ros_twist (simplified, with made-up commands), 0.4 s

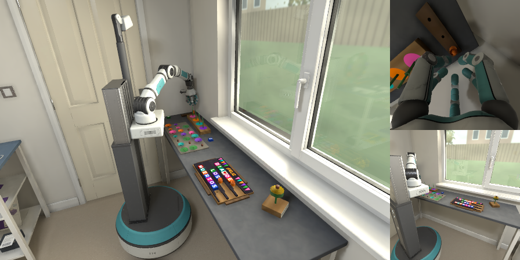R 424 639 116, 11 6 -99, 96 25 12, 33, tips 0 -25 147, 23 -8 146, 14 20 146, -14 19 146, -23 -8 147. Base. Camera 274 -1388 776, 7 90 -42, 99 -10 -6

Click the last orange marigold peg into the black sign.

twist: {linear: {x: -0.001, y: 0.002, z: -0.108}, angular: {x: 0.00, y: 0.00, z: 0.00}}
gripper: {position: 0.033}
thumb: {thumb_x: 0.000, thumb_y: 0.000, thumb_z: 0.000}
index: {index_x: 0.000, index_y: 0.000, index_z: 0.000}
middle: {middle_x: 0.000, middle_y: 0.000, middle_z: 0.000}
ring: {ring_x: 0.000, ring_y: 0.000, ring_z: 0.000}
little: {little_x: 0.000, little_y: 0.000, little_z: 0.000}
cmd_vel: {linear: {x: 0.000, y: 0.000}, angular: {z: 0.000}}
